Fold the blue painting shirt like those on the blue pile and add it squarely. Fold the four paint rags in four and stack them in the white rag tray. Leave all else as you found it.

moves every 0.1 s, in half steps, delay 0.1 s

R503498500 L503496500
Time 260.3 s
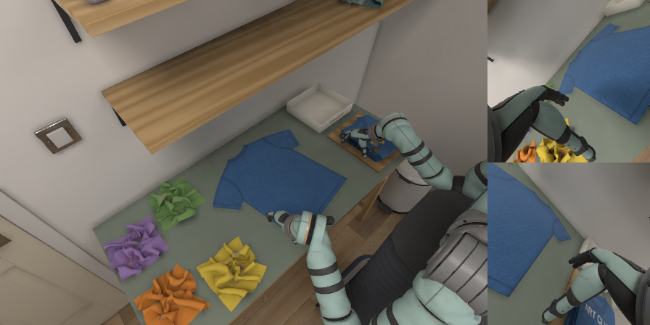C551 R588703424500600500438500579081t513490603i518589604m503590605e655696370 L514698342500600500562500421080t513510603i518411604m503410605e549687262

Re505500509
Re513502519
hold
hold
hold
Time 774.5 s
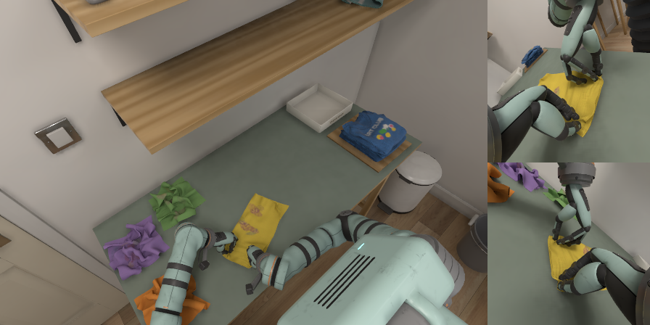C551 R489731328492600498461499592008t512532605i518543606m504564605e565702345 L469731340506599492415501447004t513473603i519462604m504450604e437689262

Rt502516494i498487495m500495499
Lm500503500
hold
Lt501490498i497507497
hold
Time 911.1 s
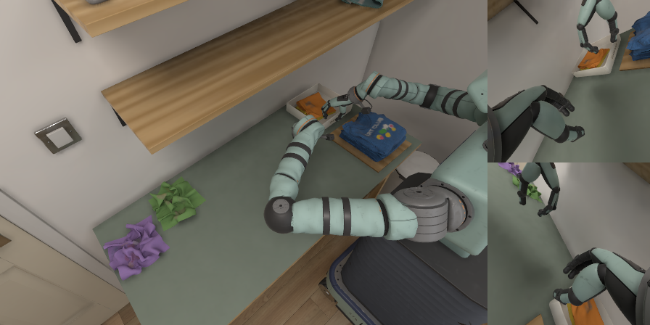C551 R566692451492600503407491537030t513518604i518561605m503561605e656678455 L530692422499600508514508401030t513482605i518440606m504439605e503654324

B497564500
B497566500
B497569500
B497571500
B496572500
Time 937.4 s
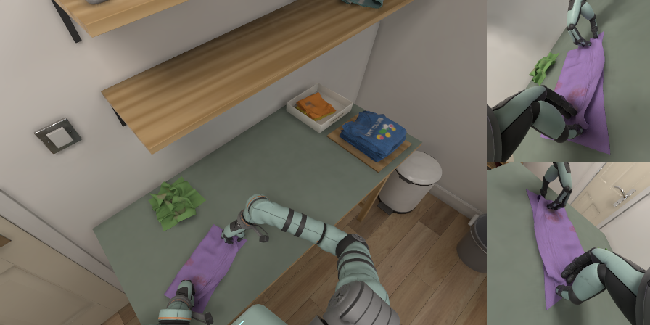C551 R474731348499600500401499488022t513521604i518556605m504556605e562699324 L440730303500600501520501402029t513482604i518441606m503440606e385673238

R506500500t500492501i499511499m500511500 L501502493t500511499i498484496m500487498e497496500
R506498500i500504500 L501500490i499495499m500494499
R507500498t500493501i500497501 L502500488t500510500i501503502m500502501
R507500498t500502500i500499501m500500501 L503500490t500497501m500501501
R508500499t500508499i500497500m500497500 L503500490t500489500i501506501m500502500
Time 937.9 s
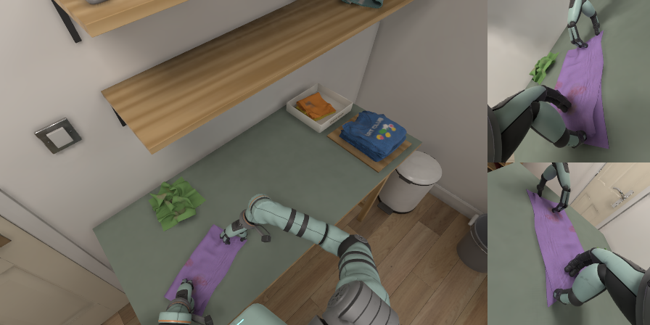C551 R475731348499600500401499488034t513518604i517564605m504566605e563699324 L441731302500600501521501402046t513489604i517431605m503430605e384673237

R508500499t501512498i500495500m500495500 L503500490t501485499i500507500m500503500
R507500498i500495499 L502500491503500500500
R506500500t501508498i500496499m500496499 L501500493t501490499i500505500m500503500
R506498500t500503500m500497500 L501500493t500495500m500503500
R506498500499500502500t500499500i500500501m500498500 L501500493t500499500i500501500
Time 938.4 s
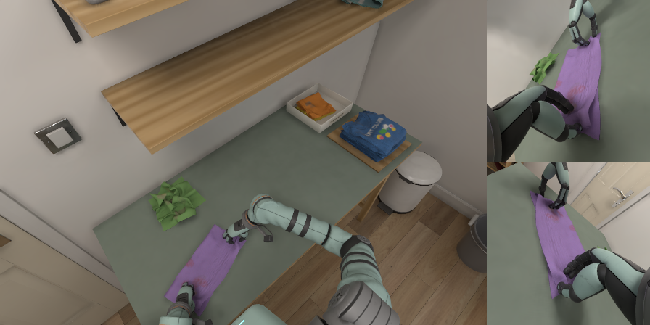C551 R477731349499600500401499488017t514530602i517559604m504561604e565699323 L441731300500600502520502402026t513475603i518438605m503434605e384673236

R506492500t499497502i500502501 L501494493
R506486500 L501488493t500502501
R506478500t500497501e502496504 L501478493i500499500
R507472498t500490501m500500501 L501472493t499510501i500498500m500501500
R505474497 L502474491t499511500i500496500m500499500
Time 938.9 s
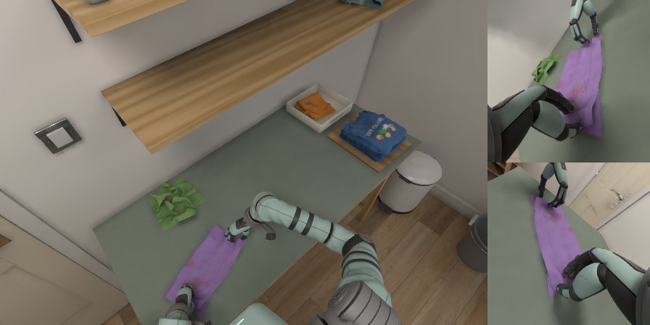C551 R478727349498600499401498488023t513525604i517561605m504560605e566697324 L441727298500600502520502402028t513478604i518438605m503436605e383672236

R504480498 L502480494t500509500
R501488498 Lt500505500
hold
hold
hold
R496492492500506500500t500495500i500505500m500505500 L497492497500506500500t500494500i500505500m500504500
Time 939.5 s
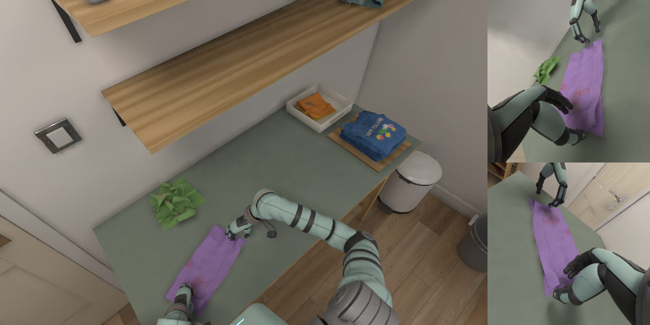C551 R479725349498600499401498488030t513518605i517561605m504560606e567696325 L442725298500600502520502402040t512487604i518435605m503434605e383671236

R491486482500514500500 L493488499500510500500
R487482476501520498500 L486486501500516500500m500504500
R483480470501526498500 L483482501500522500500t500499500i500500501m500500501
R480478465500530500500 L482480503500526500500t500496499i500503500m500501500
R478478461500534500500e481516495 L481482505499528502500t500501500i501500500m500500501
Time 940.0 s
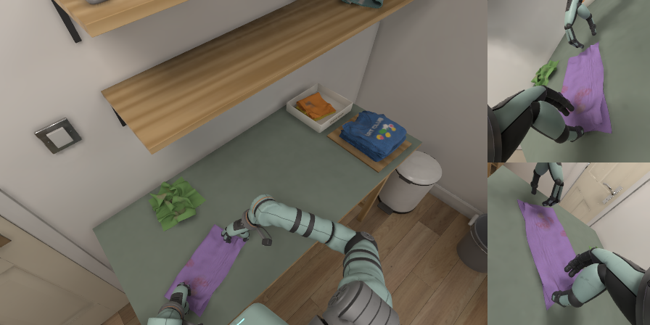C551 R475721343499600500400499506039t513514605i517566605m504565606e566697324 L439722299500600501506501400030t513481604i518439605m503438605e379664232

R477478459500536500500e474518494 L481482505499528502500t500496499i500503499m500502499
R477480459500536500500e469516497 L481484505498528499500t500501501i500501500m500502500
R477484459498534499500e463518495 L482486506498528499500t500498500i500502500
R477488459498534499500 L484488507500528500500t500495499i500504499m500502499
R477490459500536500500 L484490507500528500500t500501500i500499500m500501500
